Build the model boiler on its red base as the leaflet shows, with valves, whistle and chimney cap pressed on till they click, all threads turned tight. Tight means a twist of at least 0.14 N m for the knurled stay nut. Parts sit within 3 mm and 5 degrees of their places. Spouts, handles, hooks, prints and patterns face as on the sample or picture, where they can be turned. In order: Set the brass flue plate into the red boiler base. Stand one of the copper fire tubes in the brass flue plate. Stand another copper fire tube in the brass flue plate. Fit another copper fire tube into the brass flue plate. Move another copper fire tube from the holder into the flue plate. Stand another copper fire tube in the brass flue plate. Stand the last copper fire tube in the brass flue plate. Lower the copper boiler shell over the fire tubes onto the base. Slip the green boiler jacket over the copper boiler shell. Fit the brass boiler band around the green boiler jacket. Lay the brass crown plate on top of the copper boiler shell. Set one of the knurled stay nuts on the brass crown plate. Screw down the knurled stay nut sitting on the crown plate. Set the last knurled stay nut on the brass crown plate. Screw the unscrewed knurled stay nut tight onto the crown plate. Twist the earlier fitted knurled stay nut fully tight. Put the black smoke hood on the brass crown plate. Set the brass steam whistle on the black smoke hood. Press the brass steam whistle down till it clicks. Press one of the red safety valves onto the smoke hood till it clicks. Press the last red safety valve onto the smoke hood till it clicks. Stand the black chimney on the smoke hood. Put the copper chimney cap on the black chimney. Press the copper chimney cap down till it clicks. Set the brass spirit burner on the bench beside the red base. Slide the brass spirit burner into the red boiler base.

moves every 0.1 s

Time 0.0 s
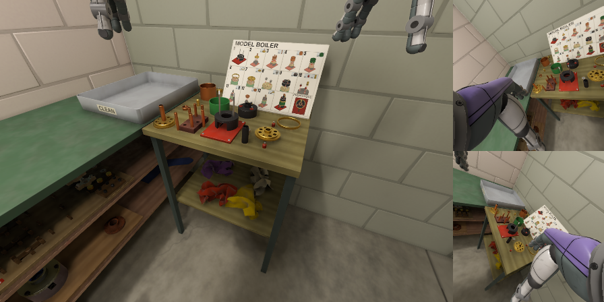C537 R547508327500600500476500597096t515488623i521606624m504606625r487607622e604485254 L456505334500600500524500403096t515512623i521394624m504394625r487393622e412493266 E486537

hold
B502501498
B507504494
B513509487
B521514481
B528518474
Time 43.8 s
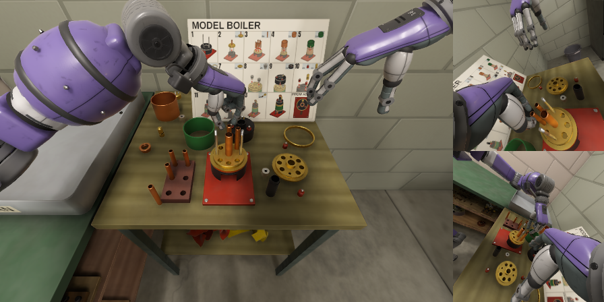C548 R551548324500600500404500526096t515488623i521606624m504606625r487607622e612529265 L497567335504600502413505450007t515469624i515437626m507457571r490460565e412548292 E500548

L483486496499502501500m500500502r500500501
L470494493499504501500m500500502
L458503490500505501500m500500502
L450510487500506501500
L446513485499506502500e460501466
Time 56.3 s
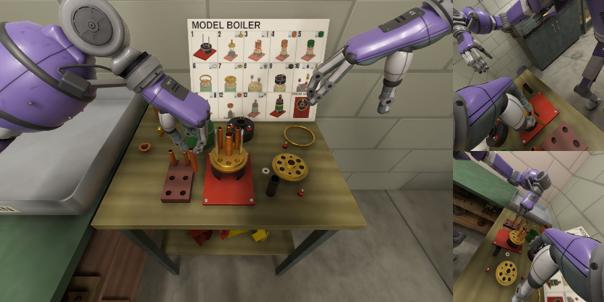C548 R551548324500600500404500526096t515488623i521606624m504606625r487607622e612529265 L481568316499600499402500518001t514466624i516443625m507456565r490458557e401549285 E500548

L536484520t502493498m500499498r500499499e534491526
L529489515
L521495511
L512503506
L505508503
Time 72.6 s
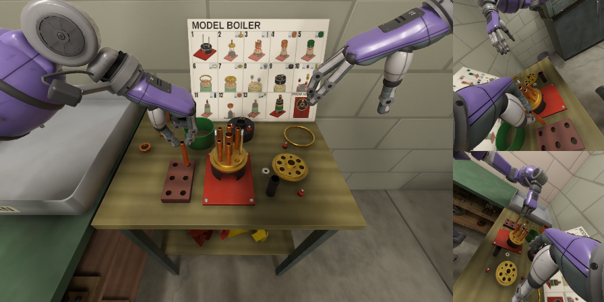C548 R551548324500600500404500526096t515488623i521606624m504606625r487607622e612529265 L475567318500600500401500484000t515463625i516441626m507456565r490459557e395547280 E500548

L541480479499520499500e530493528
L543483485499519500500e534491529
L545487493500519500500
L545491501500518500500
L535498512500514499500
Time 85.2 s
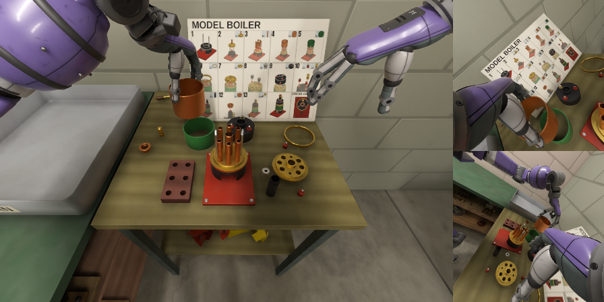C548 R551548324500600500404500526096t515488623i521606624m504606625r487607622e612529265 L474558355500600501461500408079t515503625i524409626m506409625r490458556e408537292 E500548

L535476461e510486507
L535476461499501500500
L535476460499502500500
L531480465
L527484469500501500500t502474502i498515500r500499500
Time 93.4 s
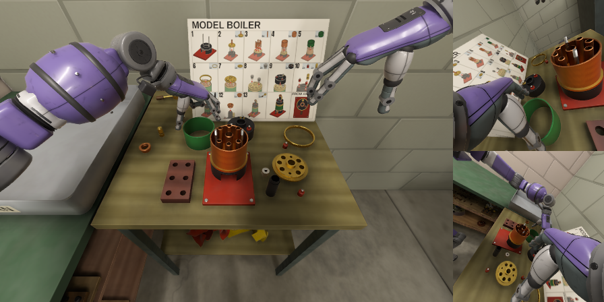C548 R551548324500600500404500526096t515488623i521606624m504606625r487607622e612529265 L476585357500600500409500458096t515511623i524395625m506394626r490460566e410549291 E500548

L500511500
L500513500
L500511500
hold
L500502500t500498501i500503501m500502500
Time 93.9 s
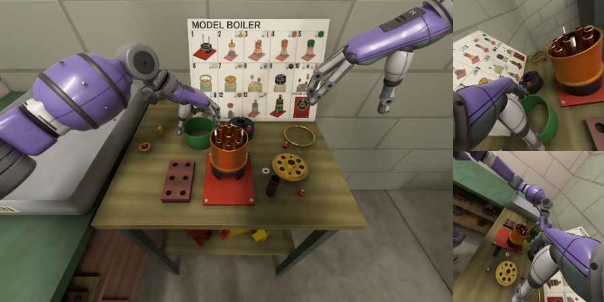C548 R551548324500600500404500526096t515488623i521606624m504606625r487607622e612529265 L476590357500600500409500458096t515511623i524395625m506394626r490460566e410552290 E500548

Lt500496501i500505501m500504500
L500500500500501500500t500495501m500504500
Lt500494501i500504500m500504500
Lt500500501i500504500m500504500
Li500499500m500504500
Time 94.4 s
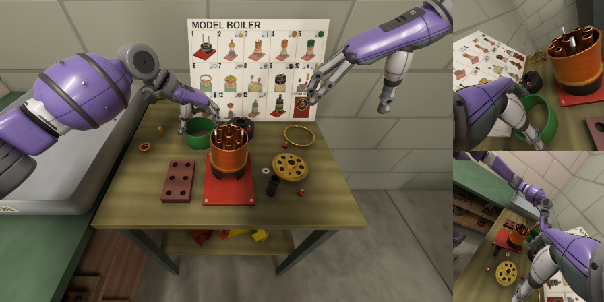C548 R551548324500600500404500526096t515488623i521606624m504606625r487607622e612529265 L476590357500600500409500459092t515508624i524401625m506401626r490460566e411552290 E500548

Lm500504500
Lt500499501i499501500m501500500
Lt500490503i499506501m500503500r500499499
Lt500482503i499510501m500508500r500500497
Lt501477503i499512501m500511500
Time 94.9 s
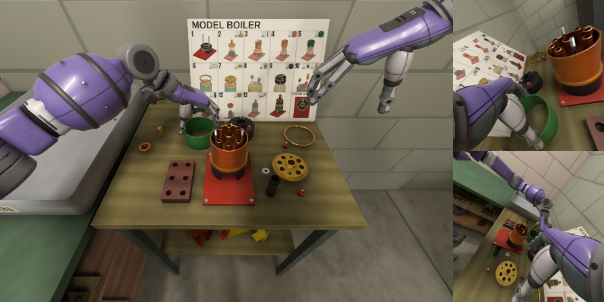C548 R551548324500600500404500526096t515488623i521606624m504606625r487607622e612529265 L476590357500600500409500459088t514505625i524402626m506402625r490460564e411552290 E500548

Lt501479503m500511500r500500497
Li499512502m500512500r500500497
L500498500r500500497
L500491500r500500497
L500481500
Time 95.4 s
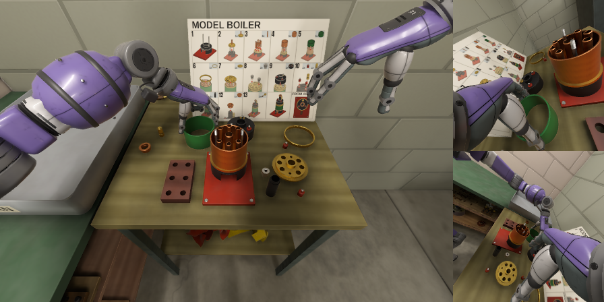C548 R551548324500600500404500526096t515488623i521606624m504606625r487607622e612529265 L476588357500600500409500459088t515506625i524403626m506403626r490460559e411551290 E500548

L500467500r500499497
L501456499e500477506
L503447498e501472507
L504445494r500499499
L508448489
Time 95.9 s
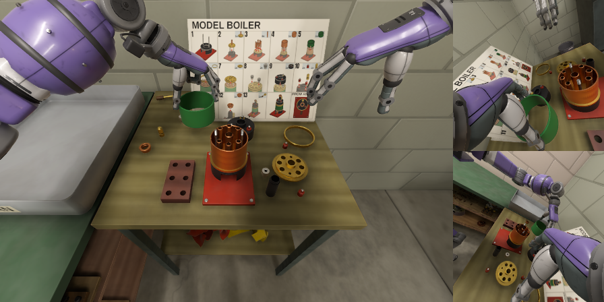C548 R551548324500600500404500526096t515488623i521606624m504606625r487607622e612529265 L478564355500600500409500459088t515506625i524403626m506403626r490458557e411541293 E500548

L513450483
L520460474t500479503i500511501r500499499
L525474467500499501500
L528489462
L529500460e498498499
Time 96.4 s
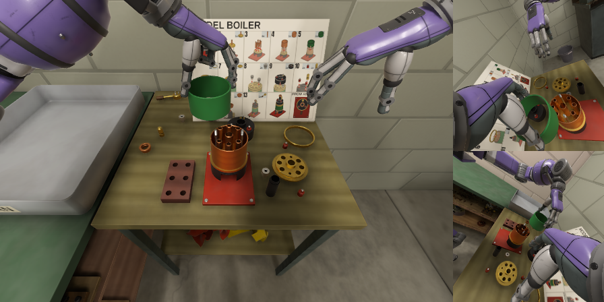C548 R551548324500600500404500526096t515488623i521606624m504606625r487607622e612529265 L489550340499600501409500458088t515506625i524403626m506403626r490457556e411533294 E500548

L527505464499500499500
L524505469
L517509477
L511513485
L505514493
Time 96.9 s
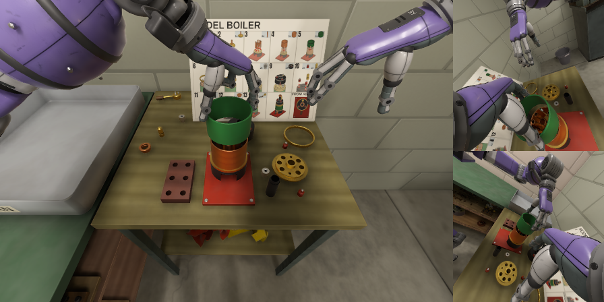C548 R551548324500600500404500526096t515488623i521606624m504606625r487607622e612529265 L498555328500600500409500458088t515506625i524403626m506403626r490457556e412535294 E500548

L502512498
L500508500
hold
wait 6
L499500500500500501500
L499501501
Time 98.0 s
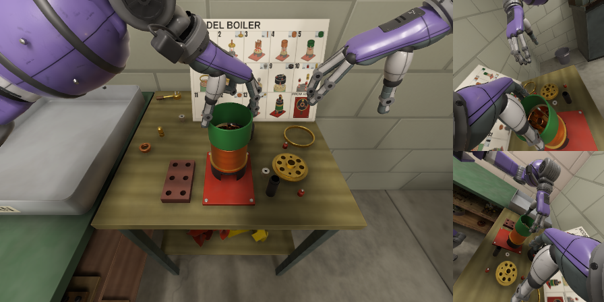C548 R551548324500600500404500526096t515488623i521606624m504606625r487607622e612529265 L498558327500600500409500458088t515506625i524403626m506403626r490457556e412537294 E500548

L499503501t501480503i498511501
L500505500501500500500
L500506500
L500506500
L500506500
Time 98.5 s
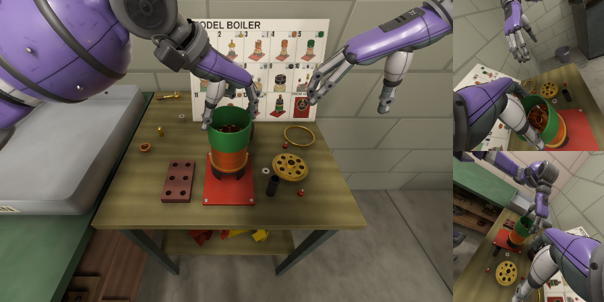C548 R551548324500600500404500526096t515488623i521606624m504606625r487607622e612529265 L498560328499600501409500458088t515506625i523403626m506403626r490457556e411538294 E500548

L500504500
L500502500
hold
hold
hold
L500505500
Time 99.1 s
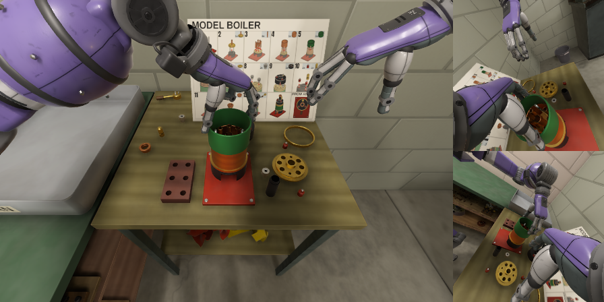C548 R551548324500600500404500526096t515488623i521606624m504606625r487607622e612529265 L498561328499600501409500458088t515506625i523403626m506403626r490457556e411539294 E500548

L500512500
L500520500
L499524500
L500524500t499481502i500511501
L500519499
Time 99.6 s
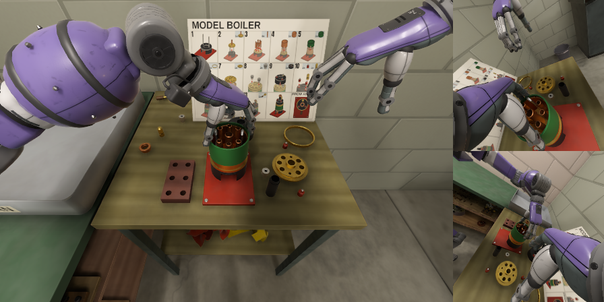C548 R551548324500600500404500526096t515488623i521606624m504606625r487607622e612529265 L498572328499600500409500458087t515506625i524404625m506403626r490457556e410544292 E500548

L500515500
L500511500
L500506500
Lt501480503
hold
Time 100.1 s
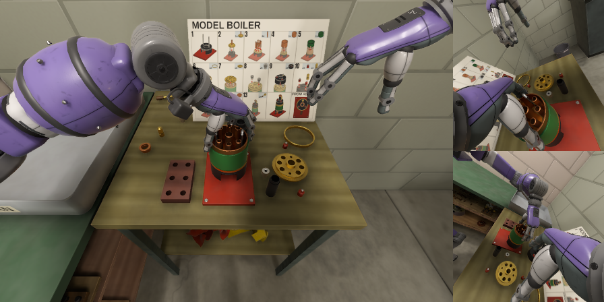C548 R551548324500600500404500526096t515488623i521606624m504606625r487607622e612529265 L498576328499600501409500458087t514506625i524404626m506403626r490457556e410547291 E500548

hold
hold
Ri501500500r500492501
Ri502500500m501500500r500462496
Rm502500500r502438471
Ri502500500m502500500r503449450
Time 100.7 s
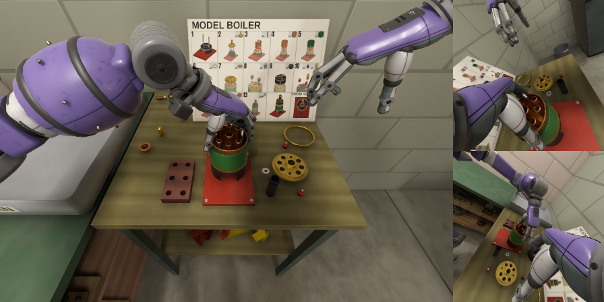C548 R551548324500600500404500526096t515488623i523605624m505606625r488551604e612529265 L498576328499600501409500458087t514506625i524404625m506403626r490457556e410547291 E500548

Rr503476456
Rr501496475 Lt502480503i498511502
hold
Rr500501496
R500504503t500503501i500497501m500499500 Lt500490502i500506501m500505500
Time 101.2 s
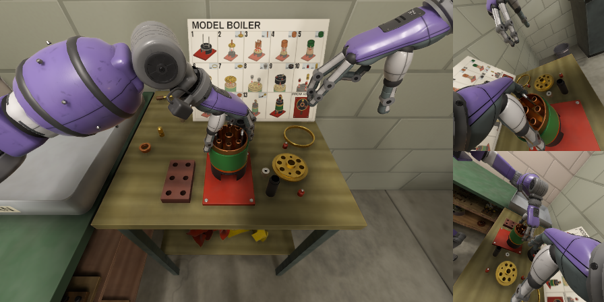C548 R551548324500600500404500526096t515488623i524605624m506606625r490540567e612529265 L498576328500600501409500458088t515506625i523404626m506403626r490457556e410547291 E500548

R501511509t500511503i499493502m500494501r500500497 L500500500500501500500t499500500i501500500m501500500
R502522518t500503501i500497501m500498500r500500499 Lt499501500i500499500m500499500
R503533526t500498500i500502500 Lt500501500i500498500m500498500
R503541531500499501500t500494498i500505498m500503499r500500501 Lt500501500i500498500m500498500
R503546535i500503499m500502500 Lt500501500i500498500m500497500
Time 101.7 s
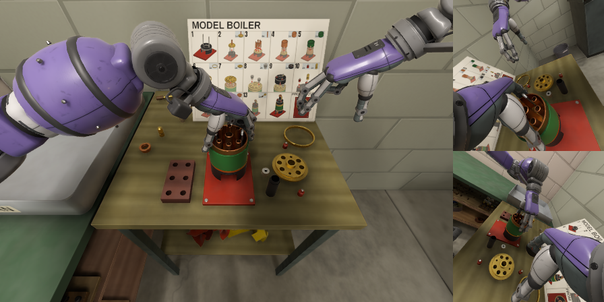C548 R552563335499600499403499526096t515490623i524602625m506605625r490540566e609534269 L498575328500600501409500459094t515510624i524401626m506401626r490457556e410547291 E500548

R503547537 Lt500501500
R503547537501500500500 Li500499500
R503545535e482514517 Li500497500m500497500r500501504
R503542533 Lt500499500r500503506
R503536529501500500500 L500495500r500502507
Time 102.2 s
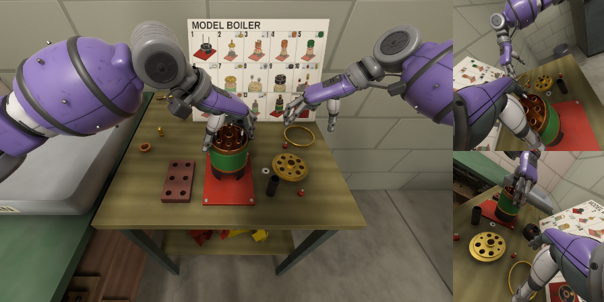C548 R553586353499600500403499525096t515488623i524605625m506606625r490540566e600543279 L498575328499600501409500459096t515509624i524398626m506397626r490460560e410547291 E500548

R502531524 L500487500t501500500r500501506e500489503
R502524518 L495476500499501500500t500501500
R501517511501500500500 L486467499499502500500
R501511506 L471465498500503500500r500500501
L457472497500504500500
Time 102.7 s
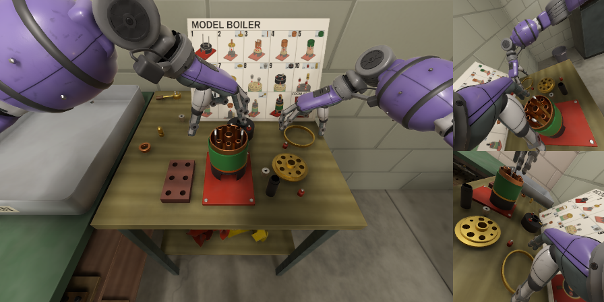C548 R554595360498600500403498525096t515488623i524605625m506606625r490540566e592547285 L490562327499600501408500462096t515510624i524398626m506396626r490460565e406540291 E500548

L448478496500504500500
L445481496499504500500
L443482496499504500500
L443482497499505500500e472492472
L447484497500505500500e476490474
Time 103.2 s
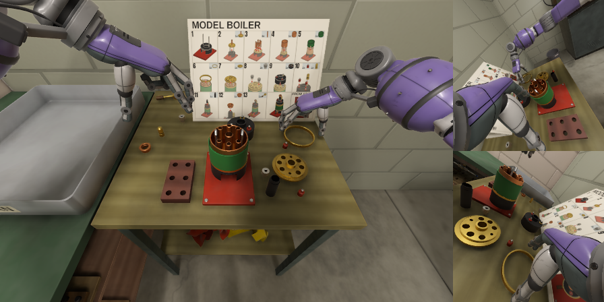C548 R554595360498600500403498525096t515488623i524605625m506606625r490540566e592547285 L462552325500600500405500469096t515510624i524398626m506396626r490460566e390537278 E500548

L450484497500504500500
L455486497499503501500
L462487497499502501500
L472491498500502501500
L480494499
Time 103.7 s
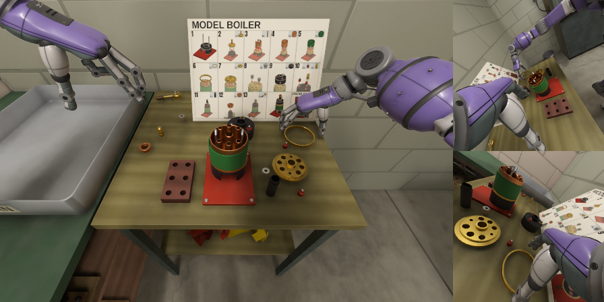C548 R554595360498600500403498525096t515488623i524605625m506606625r490540566e592547285 L443546324500600500403500474096t515510624i524398626m506396626r490460566e383533268 E500548

L488497499500501500500
L495499500
hold
hold
L500500500
R500503500
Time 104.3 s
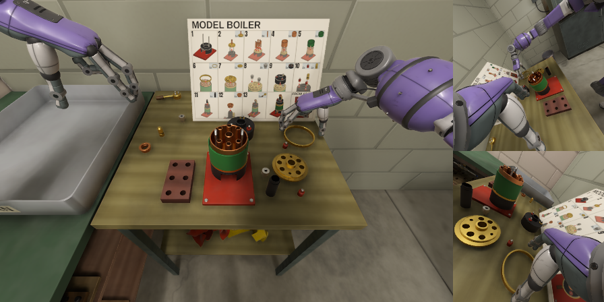C548 R554595360498600500403498525096t515488623i524605625m506606625r490540566e592547285 L441545324500600500403500474096t515510624i524398626m506396626r490460566e382533267 E500548

R500509500500501500500
R500512500
R500512500
R500508500
hold
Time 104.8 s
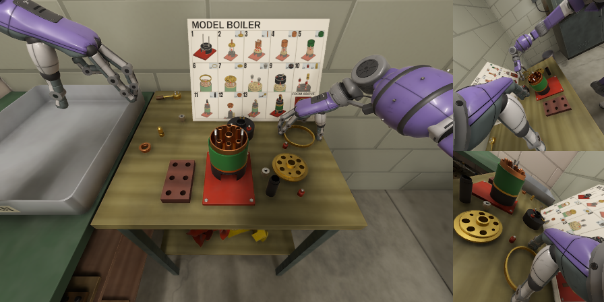C548 R554600360498600500403498526096t515488623i524605625m506606625r490540566e592549285 L441545324500600500403500474096t515510624i524398626m506396626r490460566e382533267 E500548

R500501500501501500500t500510502i500495501m500495500
hold
R500500500500501500500t500508501m500495500
Rt500501500i500504499m500495500
Rm500495500
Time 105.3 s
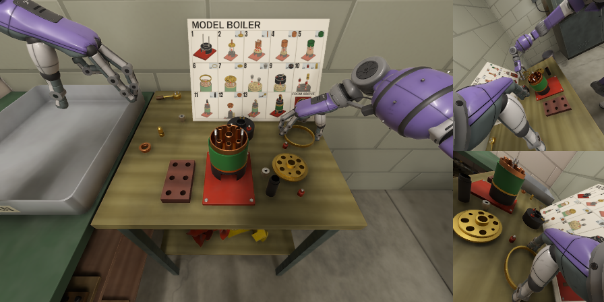C548 R554600360498600501404498527092t515493624i524600626m506600625r490540566e592550284 L441545324500600500403500474096t515510624i524398626m506396626r490460566e382533267 E500548

Rm500495500
Rt500507501i500499500m500498500
Rt500517502i500495501m500495500r500500498
Rt500525502i500491502m500491500r500500497
Rt500525502i500491502m500488500r500500497
Rt501524501i499490502m500486500r500500497
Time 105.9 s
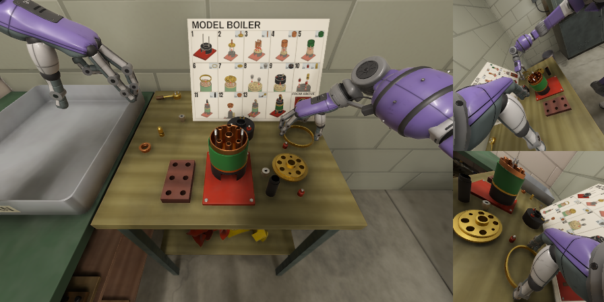C548 R554600360498600501404498527088t515497625i524600626m506599625r490540563e592550284 L441545324500600500403500474096t515510624i524398626m506396626r490460566e382533267 E500548

Rr500500497
Rr500500497
R500496500r500500497
R500487500
R495475497t500524501r500501498
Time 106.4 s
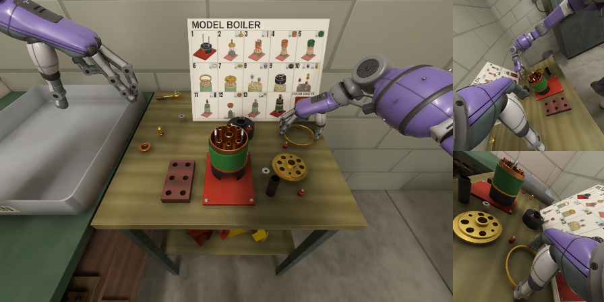C548 R554598360498600501404498527087t515497625i523600626m506599625r490540559e592549284 L441545324500600500403500474096t515510624i524398626m506396626r490460566e382533267 E500548

R487465493e509484497
R476462486
R467464481r500501499
R461469478
R459469477
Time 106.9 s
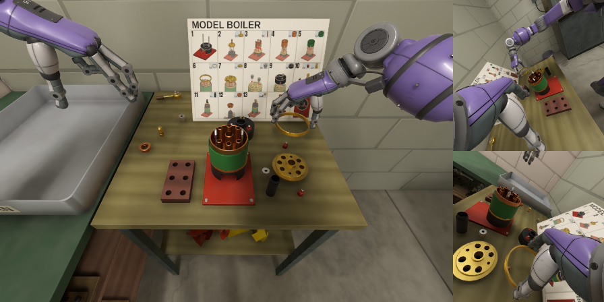C548 R541581352499600501404498527087t515497625i523600626m506599625r490542557e597542282 L441545324500600500403500474096t515510624i524398626m506396626r490460566e382533267 E500548

R458469476r499501499
R459470477e497486505
R458470476
R459470476
R459470476500499501500
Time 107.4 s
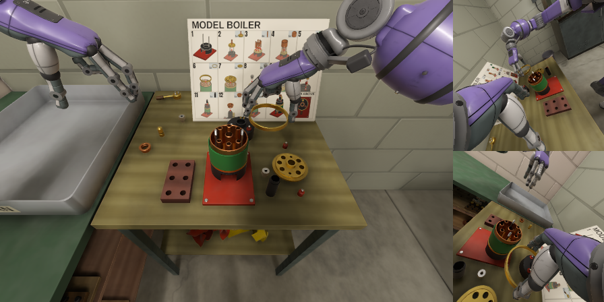C548 R520566340499600501404498527087t515497625i523600626m506599625r489543556e595536285 L441545324500600500403500474096t515510624i524398626m506396626r490460566e382533267 E500548

R460471478
R462475479
R465480480
R471493483
R479509488e492500505
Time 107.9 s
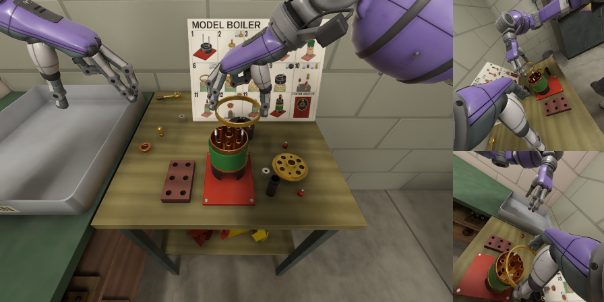C548 R502555330498600501404498527087t515497625i523600626m506599625r489543556e587531291 L441545324500600500403500474096t515510624i524398626m506396626r490460566e382533267 E500548

R486522492e498506501
R493527496
R498526499
R500519500
R500512500t499523501
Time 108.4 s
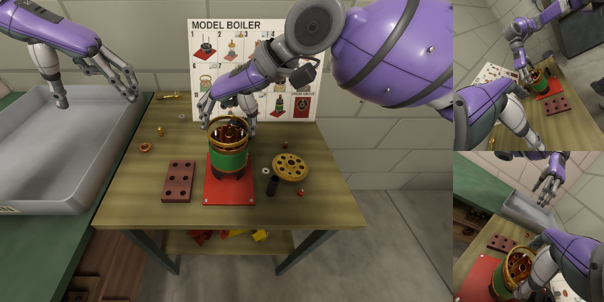C548 R498566328498600501404497527087t515497625i523600626m506599625r489543556e587536291 L441545324500600500403500474096t515510624i524398626m506396626r490460566e382533267 E500548

hold
hold
hold
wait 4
R501500500499500500500
R501500500498500499500
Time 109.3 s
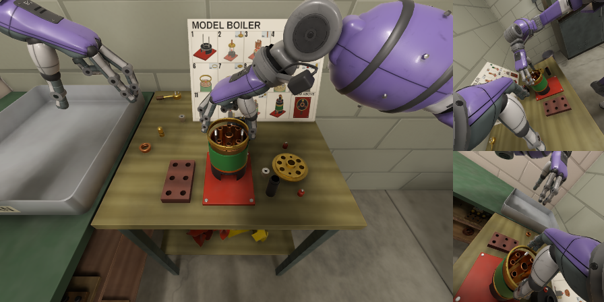C548 R498568328498600500404498527087t514497624i523600626m506599625r489543556e587537291 L441545324500600500403500474096t515510624i524398626m506396626r490460566e382533267 E500548

R502501500498500499500
R501503499
R500505499
R500506500
R500506500t501523501m500485500
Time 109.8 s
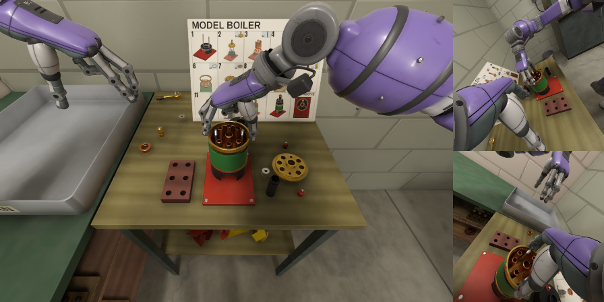C548 R498570328498600499404499527087t514497624i523600626m506599625r489543556e587538291 L441545324500600500403500474096t515510624i524398626m506396626r490460566e382533267 E500548

R500506500
R500505500
R500505500
R500504500
hold
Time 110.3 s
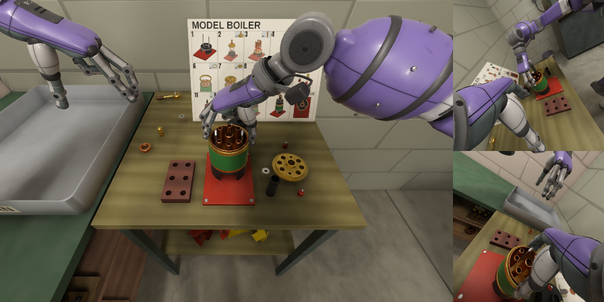C548 R498572328498600499404499527087t515497624i523600626m506599625r489543556e587539290 L441545324500600500403500474096t515510624i524398626m506396626r490460566e382533267 E500548

R500501500
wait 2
Rt501511501i500495501m500493500
Rt500499500i500499500m500499500
Ri500501500m500501500
R500501500t500499500i500502500m500502500
Rt500499500i500502499m500502500
Rt500498500i500502499m500503500
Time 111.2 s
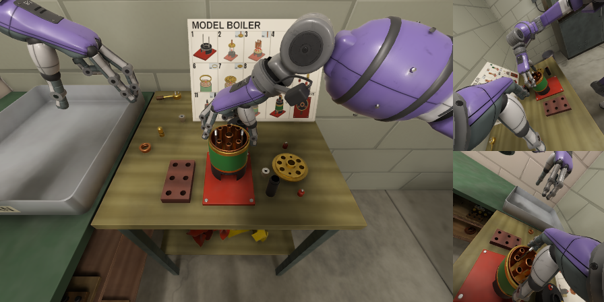C548 R498573328498600499404499527093t515494624i524602625m506601625r489543556e587539290 L441545324500600500403500474096t515510624i524398626m506396626r490460566e382533267 E500548

hold
Ri500503499m500502500
Ri500504499
hold
R500496500t500499500r500499502
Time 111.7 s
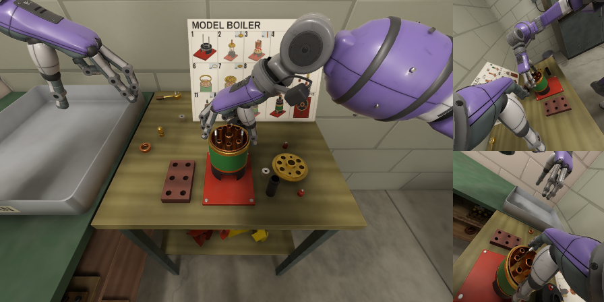C548 R498573328498600499404499527096t515492624i524604625m506603625r489543556e587539290 L441545324500600500403500474096t515510624i524398626m506396626r490460566e382533267 E500548

R500490500t500498500i500499500r500499505
R500484500r501497506
R500480500r501498506
R500481500r500499505
R500485500r500500503
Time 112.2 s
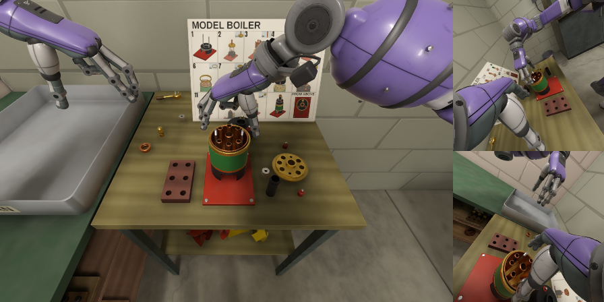C548 R498565328498600499404499527096t515490624i523603625m506604625r490540564e587536291 L441545324500600500403500474096t515510624i524398626m506396626r490460566e382533267 E500548

R500491500r500500502
hold
hold
hold
Rm500499500
R500500500i498501500m499485499
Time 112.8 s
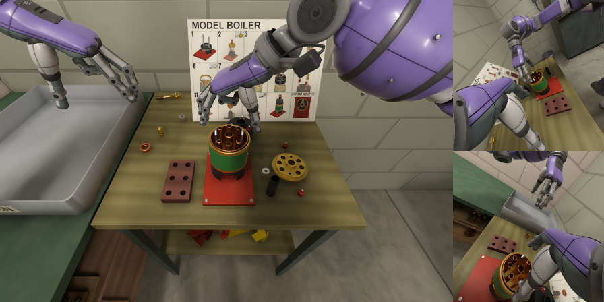C548 R498563328498600499404499527096t515490624i523603625m506602625r490540566e586535291 L441545324500600500403500474096t515510624i524398626m506396626r490460566e382533267 E500548

Rt501499500i495502500m499455484
Rt501498499i493502499m500448465
Ri494501499m501463455
Rt500499500m502485468
Rm501496485
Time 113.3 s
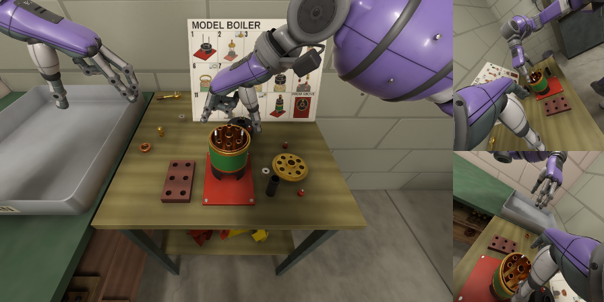C548 R498563328498600499404499527071t515488623i515604624m506544577r490540566e586535291 L441545324500600500403500474096t515510624i524398626m506396626r490460566e382533267 E500548

Rm500499495
hold
Rt500506502i500498501
R501496500500499500500t500512501i500493501
R504492500500498500500t500515501i500488501
R511492501500497500500t500511498i500488496
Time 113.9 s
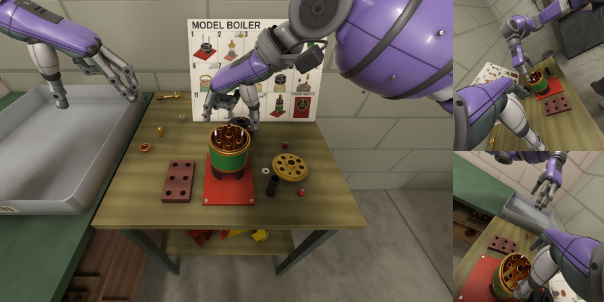C548 R499561328498600499403499525055t515500625i515596626m506544574r490540566e586534291 L441545324500600500403500474096t515510624i524398626m506396626r490460566e382533267 E500548

R520495501500497500500t500508493i500489491e514496491
R530500501500495500500t500510486i500489484
R538504501500494500500t500510485i501489487
R542507502500493500500t501510489i501490492
R542508502500493499500t500505495i500497498
